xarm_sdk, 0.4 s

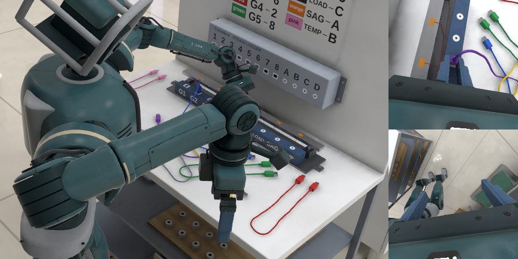R 311 -366 412, 0 0 -100, 0 -100 0, 110. L 516 473 74, 44 -49 -75, -74 -67 0, 15. Base. Camera 171 -1109 1090, 9 82 -56, 100 -5 8
right.set_servo_cartesian([310.9, -366.4, 411.6, -180.0, -0.1, 0.1])
right.set_gripper_position(850)
left.set_servo_cartesian([516.2, 472.7, 73.8, 179.8, -41.2, -48.0])
left.set_gripper_position(114)
base.move(0.0, 0.0, 0.0)

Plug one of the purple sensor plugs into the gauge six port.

right.set_servo_cartesian([311.8, -366.0, 411.7, -180.0, 0.0, 0.1])
left.set_servo_cartesian([516.2, 471.7, 65.3, 179.7, -40.9, -47.9])
left.set_gripper_position(0)
base.move(-0.2, 0.0, 0.0)
